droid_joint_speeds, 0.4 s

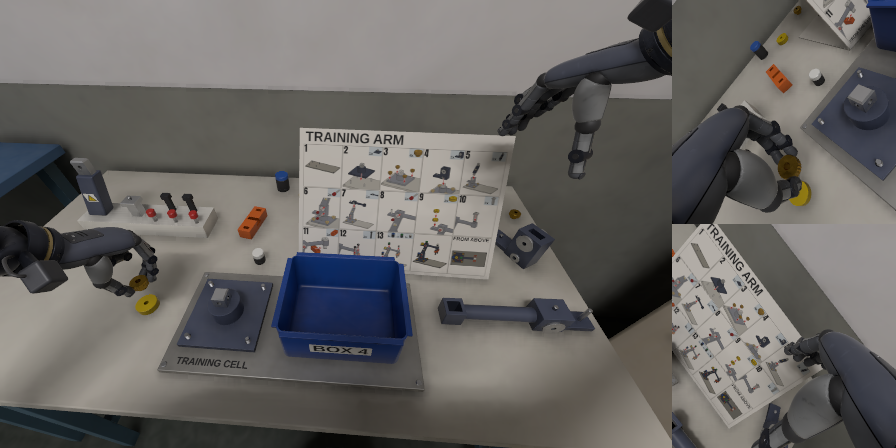R joints 107 63 -70 110 92 -88 29, 490 -260 331, 0 0 -100, 94 34 0, 96, tips 15 -12 123, 21 106 124, 4 106 125, -13 107 122, -28 104 102. L joints -3 56 26 133 71 -92 6, 395 349 120, -1 0 -100, -93 36 1, 19, tips 15 -28 124, 25 -62 126, 6 -62 125, -10 -42 56, -22 -41 51. Torso joints 569. Base. Head 2 44. Camera 132 3 524, 71 3 -70, 4 -100 0

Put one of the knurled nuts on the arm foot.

[0.00, 0.00, 0.00, 0.00, 0.00, 0.00, 0.00, 0.00, 0.000, 0.000, 0.000, 0.000, 0.000, 0.000, 0.000, 0.000, 0.000, 0.000, 0.000, 0.000, 0.000, 0.000, 0.000, 1.32, 0.19, -1.44, -0.03, -0.68, -0.39, 1.60, 0.96, 0.000, 0.000, 0.000, 0.000, 0.000, 0.000, 0.000, 0.000, 0.000, 0.000, 0.000, 0.000, 0.000, 0.000, 0.000, 0.000, 0.000, 0.000, 0.000, 0.00, 0.00]
